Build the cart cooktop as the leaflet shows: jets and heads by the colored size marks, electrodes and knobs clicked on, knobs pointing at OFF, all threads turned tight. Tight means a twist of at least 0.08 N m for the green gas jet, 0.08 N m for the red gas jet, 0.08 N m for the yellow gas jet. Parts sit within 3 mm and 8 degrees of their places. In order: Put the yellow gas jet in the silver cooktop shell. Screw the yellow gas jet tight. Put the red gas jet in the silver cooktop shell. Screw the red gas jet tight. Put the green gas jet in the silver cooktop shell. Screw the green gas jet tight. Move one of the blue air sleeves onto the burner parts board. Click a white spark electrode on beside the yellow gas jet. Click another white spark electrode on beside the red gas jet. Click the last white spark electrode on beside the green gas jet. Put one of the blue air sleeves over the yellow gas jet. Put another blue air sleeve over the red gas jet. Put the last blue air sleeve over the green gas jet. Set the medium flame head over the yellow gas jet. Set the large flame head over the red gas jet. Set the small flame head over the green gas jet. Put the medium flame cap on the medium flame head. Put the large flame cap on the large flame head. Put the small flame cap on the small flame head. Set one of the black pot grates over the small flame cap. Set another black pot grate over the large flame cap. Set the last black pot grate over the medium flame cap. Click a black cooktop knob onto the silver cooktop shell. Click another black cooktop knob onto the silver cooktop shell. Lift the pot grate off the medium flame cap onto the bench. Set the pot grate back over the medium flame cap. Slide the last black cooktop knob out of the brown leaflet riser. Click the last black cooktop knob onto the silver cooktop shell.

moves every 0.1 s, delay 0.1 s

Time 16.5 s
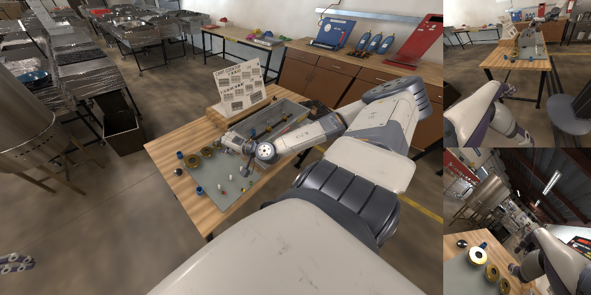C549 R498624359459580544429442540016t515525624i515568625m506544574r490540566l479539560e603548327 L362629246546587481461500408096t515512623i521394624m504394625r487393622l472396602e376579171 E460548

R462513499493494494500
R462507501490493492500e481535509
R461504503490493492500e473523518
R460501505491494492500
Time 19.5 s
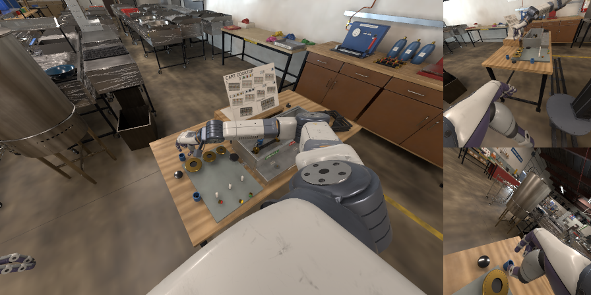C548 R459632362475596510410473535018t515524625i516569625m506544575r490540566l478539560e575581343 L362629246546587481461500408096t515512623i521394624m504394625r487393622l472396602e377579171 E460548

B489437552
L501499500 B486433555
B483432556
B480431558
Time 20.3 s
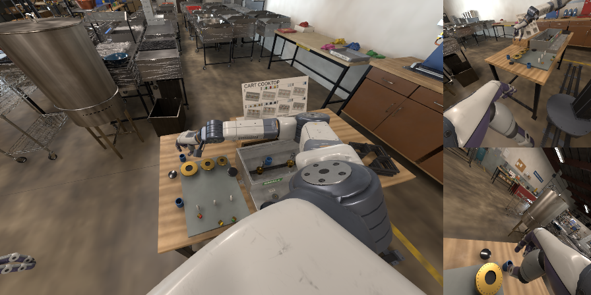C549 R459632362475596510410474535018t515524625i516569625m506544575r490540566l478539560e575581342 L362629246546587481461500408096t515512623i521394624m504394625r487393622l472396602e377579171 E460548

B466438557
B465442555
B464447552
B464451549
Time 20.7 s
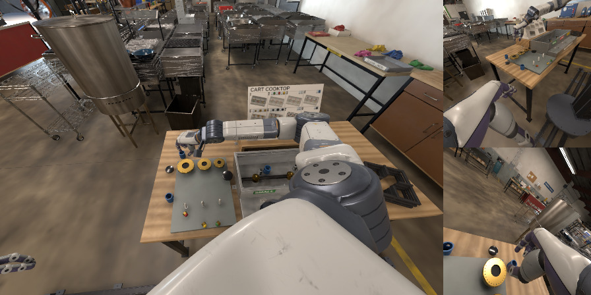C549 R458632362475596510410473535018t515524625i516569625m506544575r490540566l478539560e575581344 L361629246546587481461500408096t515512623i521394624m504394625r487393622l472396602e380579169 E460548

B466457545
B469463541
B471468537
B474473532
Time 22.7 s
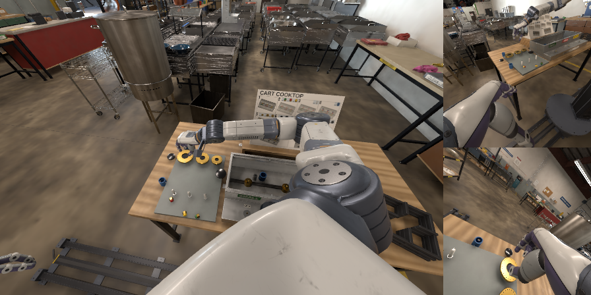C549 R459632362475596510410473535018t515524625i516569625m506544575r490540566l478539560e574581342 L362629246546587481461500408096t515512623i521394624m504394625r487393622l472396602e376579171 E460548

E603509
E618511
E615510
E592508
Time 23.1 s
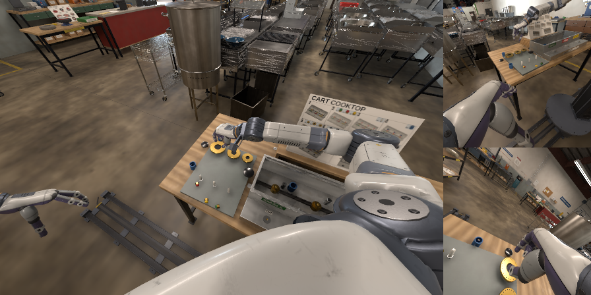C550 R508631368480596518429473565018t515524625i516569625m506544575r490540566l478539560e609580308 L376629295536587465430500428096t515512623i521394624m504394625r487393622l472396602e363578220 E481550

E557505
hold
hold
hold
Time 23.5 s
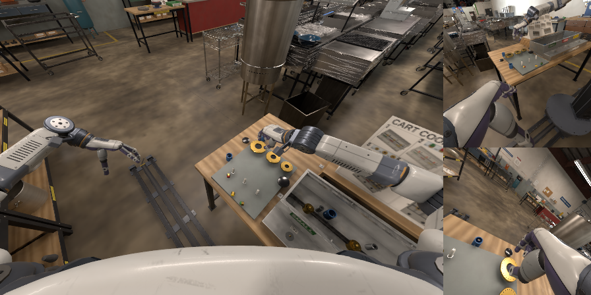C552 R550631359487596523452473584018t515524625i516569625m506544575r490540566l478539560e628580271 L402628330523587456412500453096t515512623i521394624m504394625r487393622l472396602e366578263 E499552

hold
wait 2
R498502498500499499500
R496504495500497499500
R490509488500494497500
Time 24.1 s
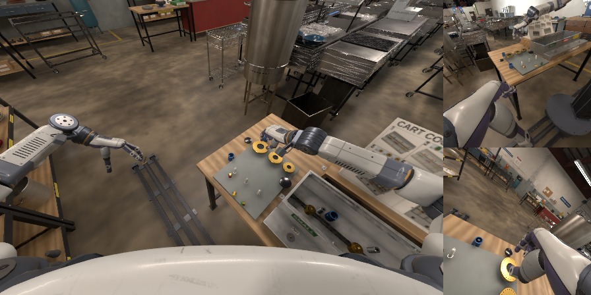C552 R551631358488596523453474584018t515524625i516569625m506544575r490540566l478539560e628580270 L403628331523587456411500454096t515512623i521394624m504394625r487393622l472396602e366578264 E500552

R486514482499492496500
R479520475499488494500
R475524470499485492500
R472527466499484492500
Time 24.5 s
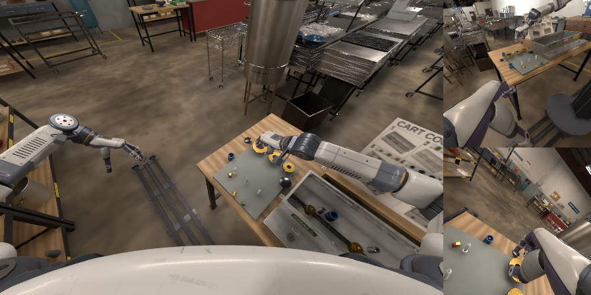C552 R545636351490597521442477578018t515524625i516569625m506544575r490540566l478539560e627582270 L403628331523587456411500454096t515512623i521394624m504394625r487393622l472396602e366578264 E500552

R470528465499483492500
R471528464500483491500
R470528463501483491500
R470528463502483492500
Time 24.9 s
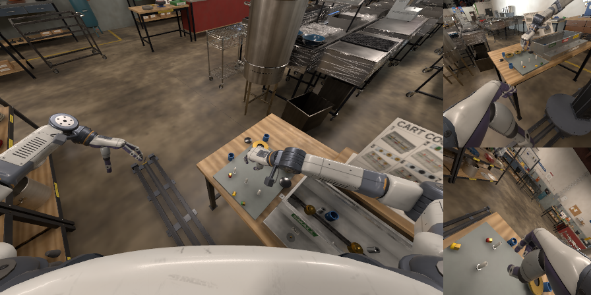C552 R533648337498598519423486562018t515524625i516569625m506544575r490540566l478539560e623587272 L403628331523587456411500454096t515512623i521394624m504394625r487393622l472396602e366578264 E500552

R470528464502483492500
R473526466502485492500e483517508
R476523470502487493500
R481518477502489495500
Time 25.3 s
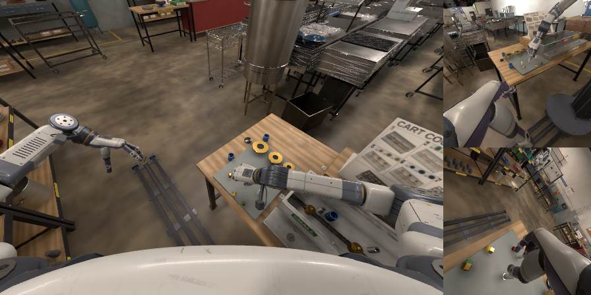C552 R523658324504598522410494544018t515524625i516569625m506544575r490540566l478539560e617595275 L403628331523587456411500454096t515512623i521394624m504394625r487393622l472396602e366578264 E500552

R487513483501492496500
R493507491
hold
hold
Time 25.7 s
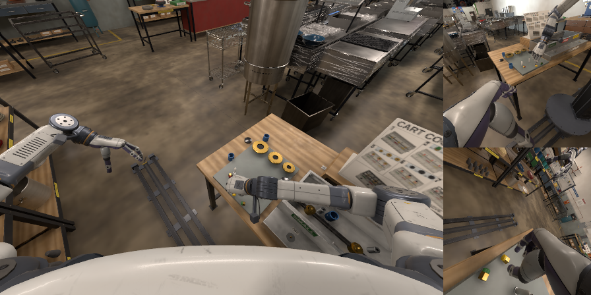C552 R516665315508597525405500531018t515524625i516569625m506544575r490540566l478539560e613599277 L403628331523587456411500454096t515512623i521394624m504394625r487393622l472396602e366578264 E500552

hold
R500501501
R500503501
R500505500
R500506500500501500500
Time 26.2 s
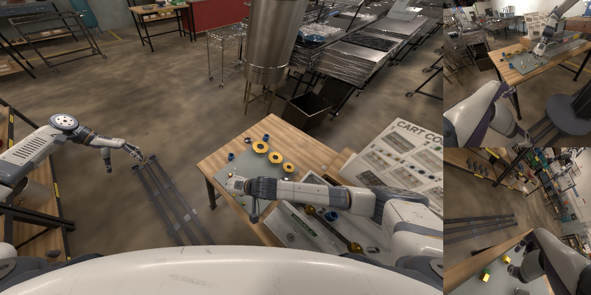C552 R515666315508597525405500531018t515524625i516569625m506544575r490540566l478539560e612600277 L403628331523587456411500454096t515512623i521394624m504394625r487393622l472396602e366578264 E500552

R500506500
R500506500500501500500
R500506500
R500506500
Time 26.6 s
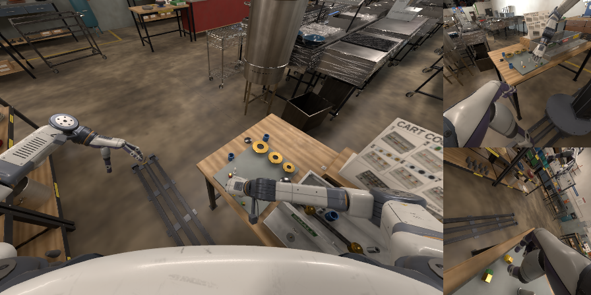C552 R515668315508597524405500532018t515524625i516569625m506544575r490540566l478539560e612601276 L403628331523587456411500454096t515512623i521394624m504394625r487393622l472396602e366578264 E500552

R500506500
R500507500
R500506500
R500506499
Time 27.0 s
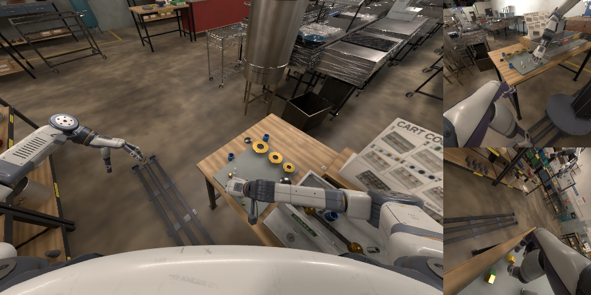C552 R515671315508597524405500532018t515524625i516569625m506544575r490540566l478539560e611602275 L403628331523587456411500454096t515512623i521394624m504394625r487393622l472396602e366578264 E500552

R500505499
R500505500
R500503501
R500503500
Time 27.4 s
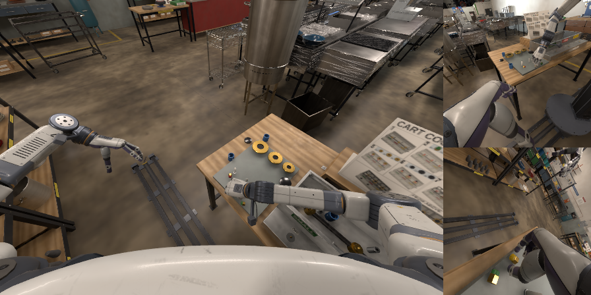C552 R515673315508597524405500532018t515524625i516569625m506544575r490540566l478539560e611603275 L403628331523587456411500454096t515512623i521394624m504394625r487393622l472396602e366578264 E500552

R500503500
R500500500
hold
hold
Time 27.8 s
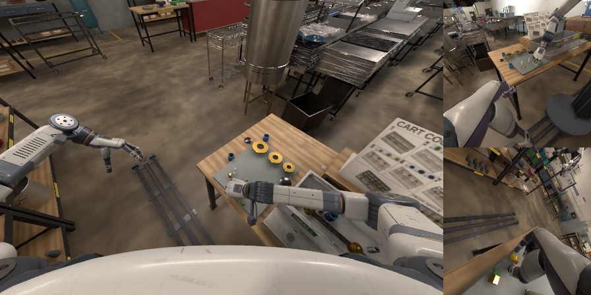C552 R515674315508597524405500532018t515524625i516569625m506544575r490540566l478539560e610603275 L403628331523587456411500454096t515512623i521394624m504394625r487393622l472396602e366578264 E500552

hold
Rt500501500
hold
Rt500503499
Rt500506500i500497501
R500501499
Ri500496500
Rt500505500i500493500
